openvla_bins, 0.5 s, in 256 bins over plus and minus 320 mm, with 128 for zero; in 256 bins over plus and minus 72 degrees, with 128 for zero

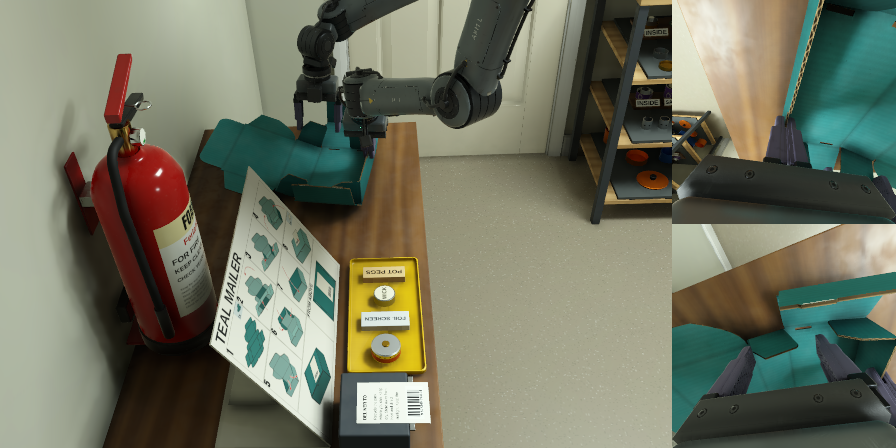R -42 -245 1749, 2 84 54, 98 8 -15, 85. L 78 -172 1670, 12 57 81, -98 -7 19, 2. Base. Camera 1025, -7 -75 -65

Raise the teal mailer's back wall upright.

141 127 123 128 128 128 167 128 128 128 128 128 128 0 128 128 128
